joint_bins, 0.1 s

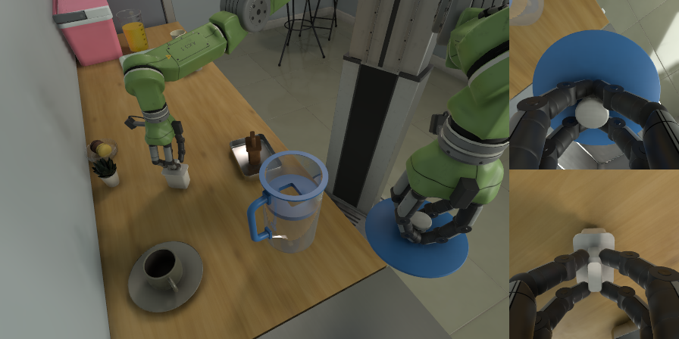R joints 4 35 30 20 148 103 -69, 650 -236 98, 0 0 -100, -84 -54 0, 8, tips 19 -11 146, 18 12 146, -18 13 146, -18 -11 146. L joints 16 22 69 18 55 -141 -22, 594 343 282, 0 0 -100, -50 87 0, 0, tips 19 3 146, 18 -6 146, -18 -5 147, -18 5 146. Torso joints 847. Base. Camera 922 344 657, -50 -49 -71, -67 74 -5

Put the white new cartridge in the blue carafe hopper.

128 128 128 128 128 128 128 0 128 128 128 128 128 128 128 128 128 128 128 128 128 128 128 128 128 128 128 0 128 128 128 128 128 128 128 128 128 128 128 127 128 128 128 128
